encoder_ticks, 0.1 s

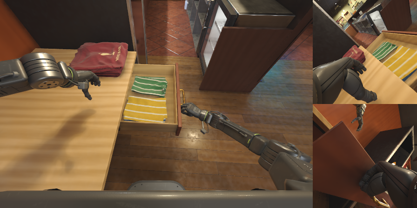R joints 31 38 -65 60 -3 42 46, 533 -142 685, 38 61 -70, 37 59 72, 0, tips 9 34 103, 18 36 102, 3 41 105, -10 42 102, -23 44 92. L joints 115 72 -120 129 60 -57 59, 469 246 942, 0 0 -100, -99 15 0, 59, tips 12 -4 105, 18 -75 105, 3 -75 105, -11 -76 102, -23 -76 91. Torso joints 671. Base. Head 0 54. Camera 125 -3 1331, 58 0 -81, 0 -100 0
2401,2477,1314,2731,2012,2530,2568,0,9,34,103,18,36,102,3,41,105,-10,42,102,-23,44,92,3352,2866,682,3518,2732,1402,2714,59,12,-4,105,18,-75,105,3,-75,105,-11,-76,102,-23,-76,91,671,0,0,2048,2048,2667

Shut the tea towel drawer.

2401,2437,1310,2747,2006,2481,2558,0,10,38,102,21,45,106,4,42,105,-10,42,102,-23,44,92,3352,2868,682,3517,2733,1404,2712,59,13,-3,105,18,-75,105,3,-75,105,-11,-76,102,-23,-76,92,671,0,0,2048,2047,2667
